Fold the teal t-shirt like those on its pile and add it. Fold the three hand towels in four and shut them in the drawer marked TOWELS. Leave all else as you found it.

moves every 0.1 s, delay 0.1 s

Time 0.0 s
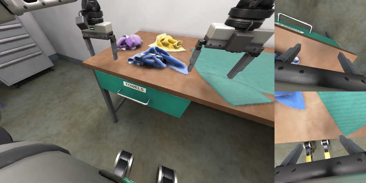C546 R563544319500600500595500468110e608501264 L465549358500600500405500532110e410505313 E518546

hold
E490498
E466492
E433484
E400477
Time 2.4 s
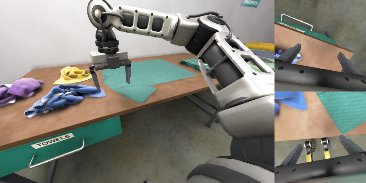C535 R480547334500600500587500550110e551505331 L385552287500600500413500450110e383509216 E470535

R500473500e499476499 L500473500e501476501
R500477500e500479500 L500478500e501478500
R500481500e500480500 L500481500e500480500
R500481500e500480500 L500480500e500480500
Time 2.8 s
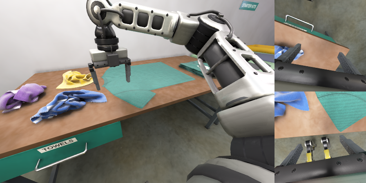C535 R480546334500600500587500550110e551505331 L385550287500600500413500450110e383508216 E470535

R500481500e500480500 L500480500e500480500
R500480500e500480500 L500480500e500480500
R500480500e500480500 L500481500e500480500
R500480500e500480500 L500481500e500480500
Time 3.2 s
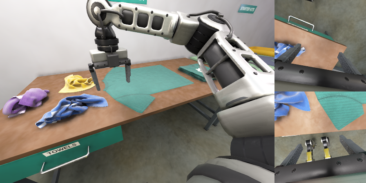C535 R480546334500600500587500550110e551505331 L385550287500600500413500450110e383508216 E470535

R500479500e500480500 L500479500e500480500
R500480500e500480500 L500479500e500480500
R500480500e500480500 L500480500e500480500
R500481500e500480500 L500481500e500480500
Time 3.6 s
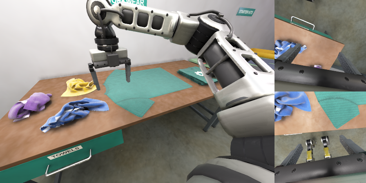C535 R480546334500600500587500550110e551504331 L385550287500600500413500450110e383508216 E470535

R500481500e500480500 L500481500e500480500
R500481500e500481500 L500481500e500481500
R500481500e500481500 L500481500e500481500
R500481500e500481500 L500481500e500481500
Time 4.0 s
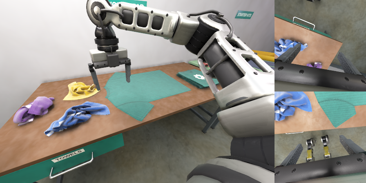C535 R480546334500600500587500550110e551504331 L385550287500600500413500450110e383508216 E470535

R500482500e500481500 L500481500e500481500
R500482500e500482501 L500482500e500482500
R500481500e500481500 L500481500e500481500
R500480500e500480500 L500480500e500480500
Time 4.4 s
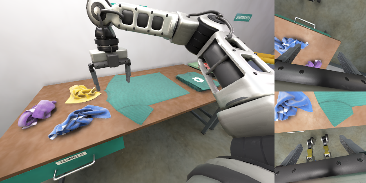C535 R480546334500600500587500550110e551505331 L385551287500600500413500450110e383508216 E470535

R500480500e500480500 L500480500e500480500
R500479500e500480500 L500479500e500480501
R500481500e500481500 L500481500e500481500
R500482500e500481500 L500482500e500481500
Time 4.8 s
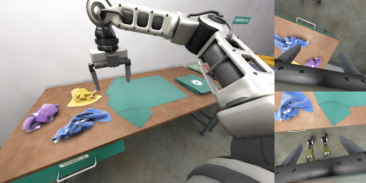C535 R480546334500600500587500550110e551505331 L385550287500600500413500450110e383508216 E470535

R500482500e500481500 L500482500e500481500
R500480500e500481500 L500480500e500481500
R500481500e500481500 L500481500e500481500
R500485500e501482501 L500485500e499482500
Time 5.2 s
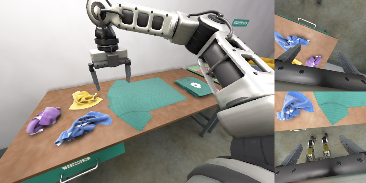C535 R480546334500600500587500550110e551504331 L385550287500600500413500450110e383508216 E470535

R500489500e501485501 L500489500e499485500
R500494500e501491501 L500494500e499491500
L500498500
R500499500
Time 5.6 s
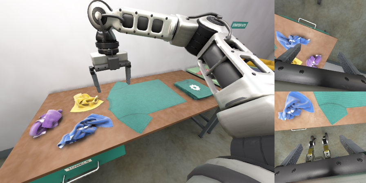C535 R480548333500600500587500550110e551505331 L385553287500600500413500450110e383508216 E470535

hold
hold
hold
E504504
E523519
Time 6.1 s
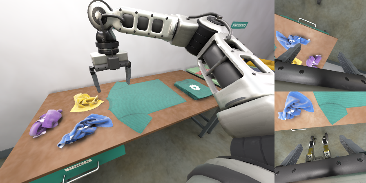C535 R480548333500600500587500550110e551504331 L385552287500600500413500450110e383508216 E470535

E554542
E584565
E600576
E594572
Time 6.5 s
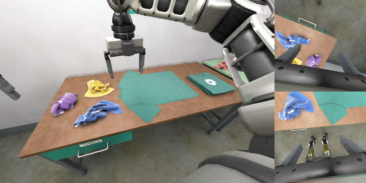C543 R498546337500600500594500534110e568502323 L396550308500600500406500466110e382506238 E480543

E567551
hold
hold
hold
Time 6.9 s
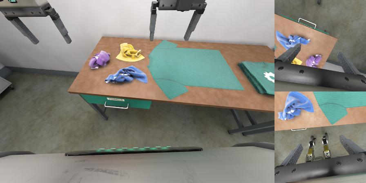C557 R532542336500600500600500501110e593499300 L426547342500600500400500499110e390502281 E499557

hold
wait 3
B500500498
B500500493
B500500487
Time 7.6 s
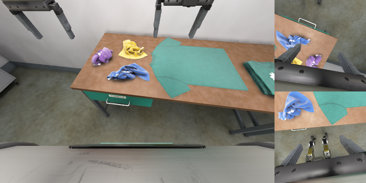C558 R534542336500600500600500499110e594498298 L428546344500600500400500501110e390502283 E500558

B500500480
R501500500 B500500473
L501500500 B500500467
B500500461
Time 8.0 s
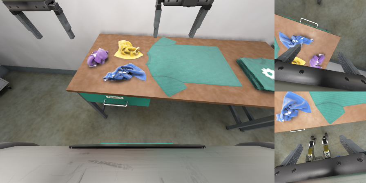C558 R534542336500600500600500499110e594498298 L428546344500600500400500501110e390502283 E500558

L501500501 B500500455
B500500450
B500500445
R501500500 B500500440
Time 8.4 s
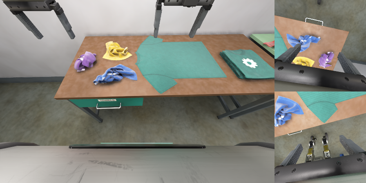C558 R534542336500600500600500499110e594498298 L429546344500600500400500501110e391502283 E500558

B500500435
B500500431
L501499500 B500500427
B500500423
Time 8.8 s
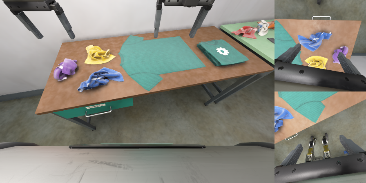C558 R534542336500600500600500499110e595499298 L429546344500600500400500501110e391502283 E500558

B500500421
B500500419
L500500500 B500500416
B500500414
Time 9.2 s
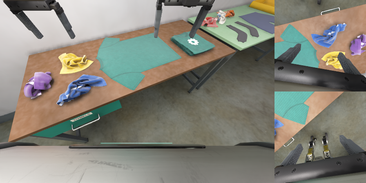C558 R534542336500600500600500499110e594499298 L429546344500600500400500501110e391502283 E500558

B500500414
B500500414
B500500413
B500500413
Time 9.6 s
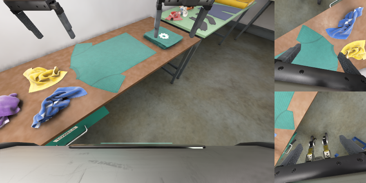C558 R534542336500600500600500499110e595499298 L429546344500600500400500501110e391502284 E500558

B500500415
B500500417
B500500418
B500500420
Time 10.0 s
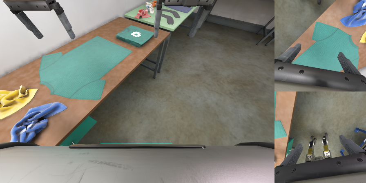C558 R534542336500600500600500499110e594499298 L429546344500600500400500501110e391502284 E500558

B500500424
B500500427
B500500431
B500500435
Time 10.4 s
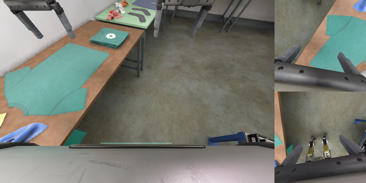C558 R534542336500600500600500499110e594499298 L429546344500600500400500501110e391502284 E500558

B500500440
B500500444
B500500449
L499500499 B500500455
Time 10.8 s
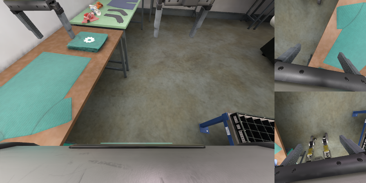C558 R534542336500600500600500499110e594499298 L429546344500600500400500501110e391502284 E500558

B500500461
R499500500 B500500467
B500500473
B500500480
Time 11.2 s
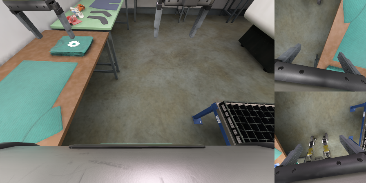C558 R534542336500600500600500499110e594498298 L428546344500600500400500501110e391502283 E500558

B500500486
R499500500 L499500500 B500500493
B502500498
B508500500
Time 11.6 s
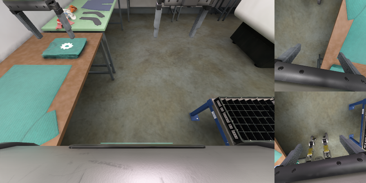C558 R534542336500600500600500499110e594498298 L428546344500600500400500501110e390502283 E500558

L499501500 B518500500
B528500500
B536500500
B544500499
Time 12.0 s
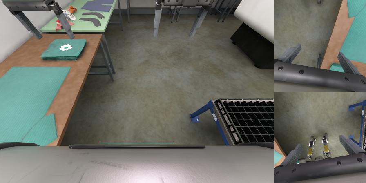C558 R534542336500600500600500499110e594499299 L428546344500600500400500501110e390502283 E500558

B551500499
B558500499
B563500499
B567500499
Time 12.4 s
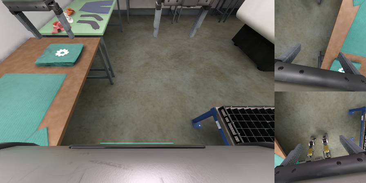C558 R534542336500600500600500499110e594498299 L428546344500600500400500501110e390502283 E500558

B569500499
B570500499
B570500499
B570500499
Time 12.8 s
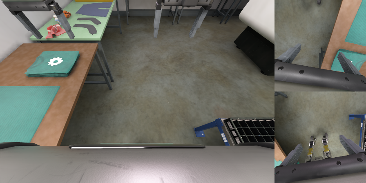C558 R534542336500600500600500499110e594498298 L428546344500600500400500501110e390502283 E500558

B567500500
B563500500
B558500499
B553500499
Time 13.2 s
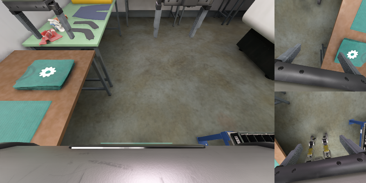C558 R534542336500600500600500499110e594498298 L428547344500600500400500501110e390502283 E500558

B546500499
B538500500
B529500500
B520500500
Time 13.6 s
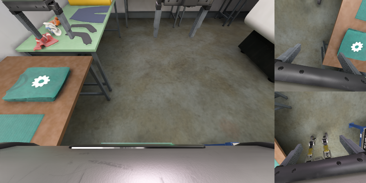C558 R534542336500600500600500499110e594498298 L428547344500600500400500501110e390502283 E500558

B510500500
B503500501
B500500506
B500500513
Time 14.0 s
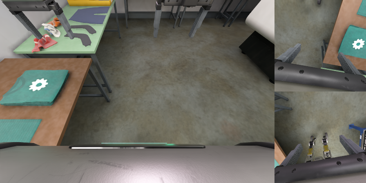C558 R534542336500600500600500499110e594498298 L428547344500600500400500501110e390502283 E500558

B500500521
R499500501 B500500529
B500500536
B500500542
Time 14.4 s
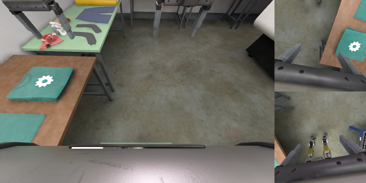C558 R534542336500600500600500499110e594498298 L428546344500600500400500501110e390502283 E500558

R499500500 L499500500 B500500548
B500500554
L499500499 B500500559
B500500564
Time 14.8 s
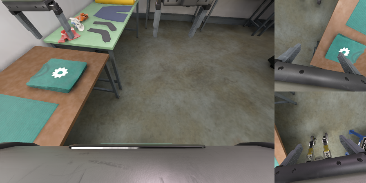C558 R533542336500600500600500499110e594498299 L428546344500600500400500501110e390502283 E500558

B500500569
B500500574
R499500500 B500500577
B500500580
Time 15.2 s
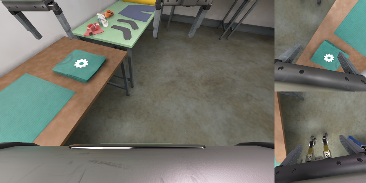C558 R533542336500600500600500499110e594498299 L428546343500600500400500501110e390502283 E500558

B500500582
B500499584
B500499585
B500500586
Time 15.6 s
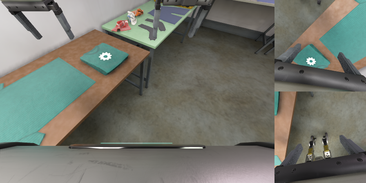C558 R533542336500600500600500499110e594498299 L428546343500600500400500501110e390502283 E500558

B500501586
L499500500 B500500585
B500500583
B500500581
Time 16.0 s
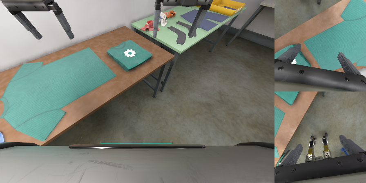C558 R533542336500600500600500499110e594498299 L428546343500600500400500501110e390502283 E500558

B500500578
B500500575
B500500572
B500500568
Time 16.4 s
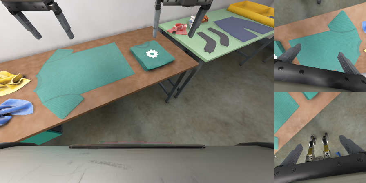C558 R533542336500600500600500499110e594498299 L428546343500600500400500501110e390502283 E500558

B500500562
B500500557
R501500500 L501500500 B500500551
B500500545
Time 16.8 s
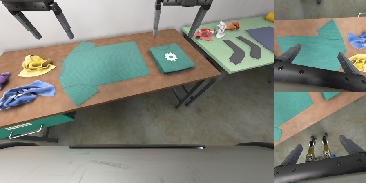C558 R533542336500600500600500499110e594498299 L428546343500600500400500501110e390502283 E500558

B500500539
B500500532
B500500525
R501500500 L501500501 B500500518
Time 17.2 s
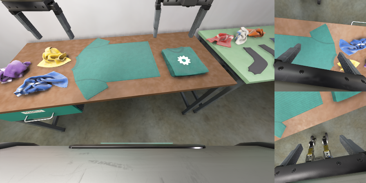C558 R533542336500600500600500499110e594498299 L428546343500600500400500501110e390502283 E500558

B500500511
R501500500
hold
hold
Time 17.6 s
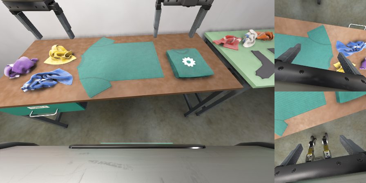C558 R534542336500600500600500499110e594498299 L428546344500600500400500501110e390502283 E500558

hold
hold
R503509509502500500496 L500508498502500500496
R506519519504499500488 L500516497504499500488
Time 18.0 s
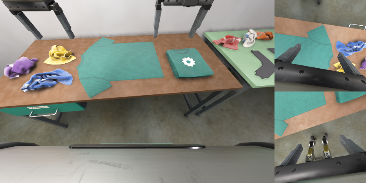C558 R534542337500600500600500499110e594498299 L428547344500600500400500501110e390502283 E500558

R508529529505499500500 L500526495505499500500
R509535535506499501492 L500532495506499500492
R510540536507498501500 L500536494507498500500
R510541534508498500492 L500537495508498501492
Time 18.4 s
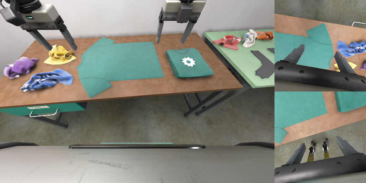C558 R537555349499600508600501501090e595504301 L428558342500600509400500499090e386507280 E500558

R509541531508499500500 L500538495507499501500
R508541530508499501492 L500538496507499500492e492511490
R508542527508498500500 L500539496507498500500
R507542525508498500492e499516503 L500539496508498500492
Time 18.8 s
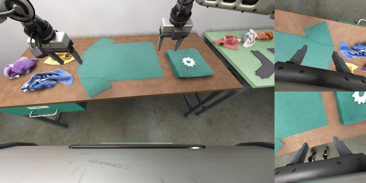C558 R541573362499598519600501503074e595514303 L428575340499598519400499497074e382513275 E500558

R506543522508499501500e499518503 L500540497507499500500
R505542520508499501492 L499541498507499500492
R505543517508499500500 L500541499507498501500
R503544514508498500492 L500542499508498501492
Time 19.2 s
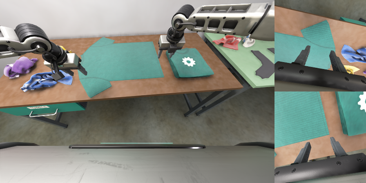C558 R544591371498596530600500505058e594522304 L428592338498596529400500494058e380519273 E500558

R502544511508498501500 L500542499508499500500
R502544508507498501496 L500543500507499500496
R501544505506499500500 L500543501506499500500
R500545503504500500500 L500543501504499500500
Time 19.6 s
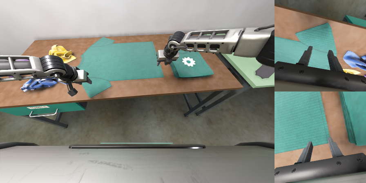C558 R545610376497592539600500508046e593532305 L428610338497592539400500492046e380526275 E500558

R500542501502500500500 L499541500
R500537500 L500537500501500500500
R500529500 L500529500
R500521500 L500521500
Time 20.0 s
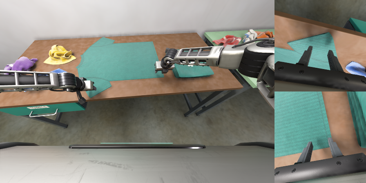C558 R545627376497591542600500508046e589542306 L428627338496591542400500492046e383533280 E500558

R500511500 L500511500
hold
hold
hold
R501500500
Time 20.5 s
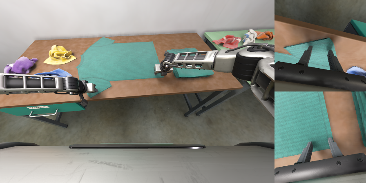C558 R545631376497591542600500508046e587545306 L428631338497591542400500492046e385536282 E500558

hold
R501500500
R501500500
hold
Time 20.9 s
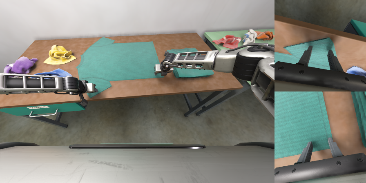C558 R545631376497591542600500508046e588545306 L428631338496591542400500492046e385536281 E500558

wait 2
R500501500 L500502500
R500502500 L500504500
R500502500 L500504500
R500502500 L500504500
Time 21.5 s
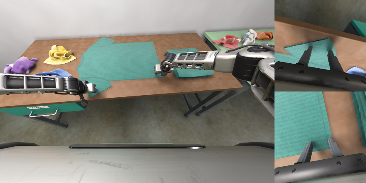C558 R545631376497591542600500508046e587545306 L428632338496591542400500492046e385537282 E500558

R500502500 L500504500
L500504500
R500501500 L500504500
R500502500 L500504500
